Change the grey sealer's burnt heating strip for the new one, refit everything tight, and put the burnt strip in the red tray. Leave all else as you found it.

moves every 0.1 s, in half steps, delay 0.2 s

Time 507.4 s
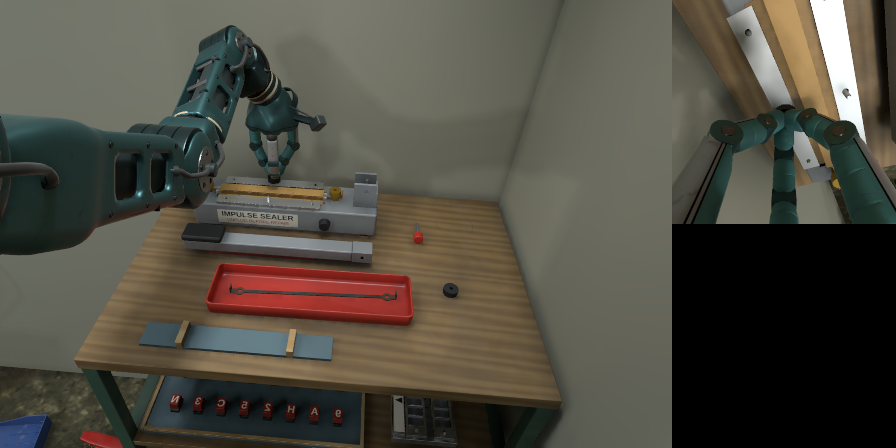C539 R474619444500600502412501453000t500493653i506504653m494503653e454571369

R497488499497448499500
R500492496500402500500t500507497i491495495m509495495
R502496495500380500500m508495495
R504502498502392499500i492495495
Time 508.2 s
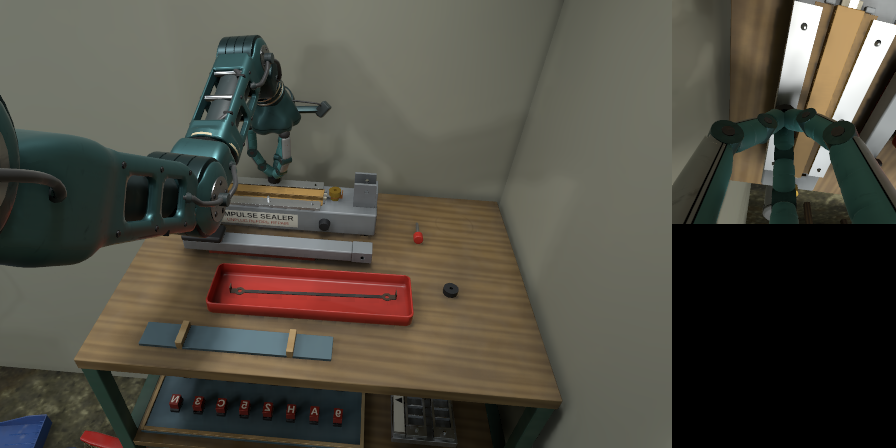C539 R474619444500600501461501408000t500493654i506504653m494504653e458577364

R497530499496622502500t500508496i490494495m510494495
R497524499496612500500
R497504499497568499500m510494495
R498490501497512499500
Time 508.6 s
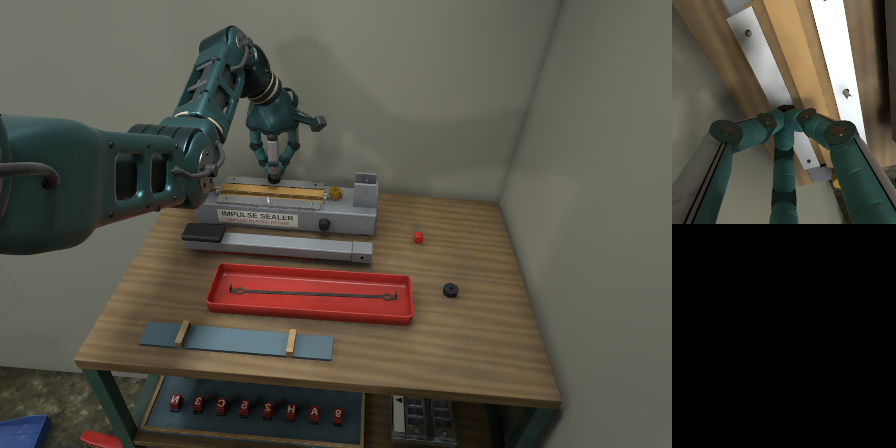C539 R474619444500600502412500453000t500492654i506504653m494503653e454571369

R496488502497446499500
R499490498500400500500t500506497i492496496m508496496
R501496493500380500500
R505504496502392499500
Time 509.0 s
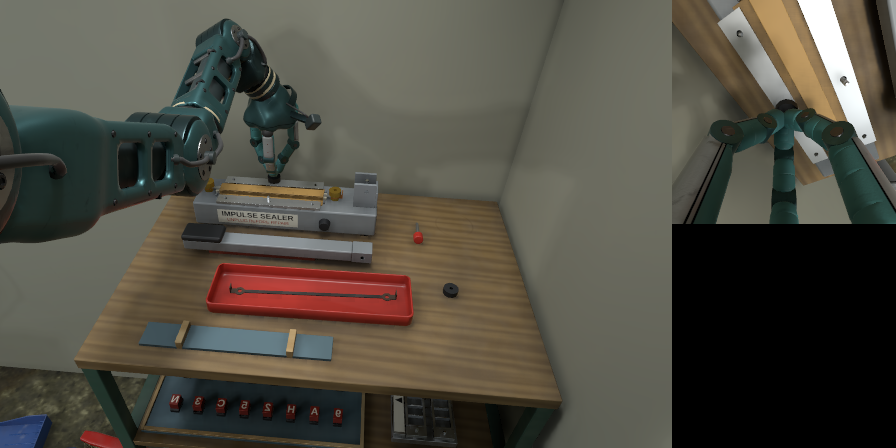C539 R473618445500600500416500446000t500493654i506504654m494504654e453569371

R503524503502436499500
R502538504500492500500
R499530498498556501500i493496496m507496496
R498530496496602502500t500505498i495497497m505497497
